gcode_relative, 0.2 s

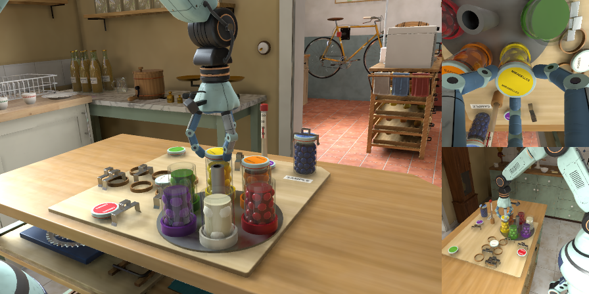R 495 -106 123, 1 0 -100, 50 87 1, 50, tips 0 -34 146, 30 17 146, -27 15 146. Base. Camera -143 -511 366, 81 51 -30, 52 -85 -4

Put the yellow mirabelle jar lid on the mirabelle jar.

G91 G1 X0.1 Y0.0 Z-4.5 A0.0 B0.0 C0.0 S36.0
